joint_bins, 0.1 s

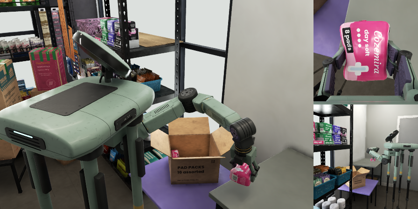R joints 38 113 87 94 82 101 -119, 314 -531 953, 31 -6 -95, -22 -97 -1, 73. Torso joints 602. Base. Camera -613 -627 1641, 81 43 -40, 46 -89 -2

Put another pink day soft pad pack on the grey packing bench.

140 127 134 115 127 131 116 153 128 128 128 128
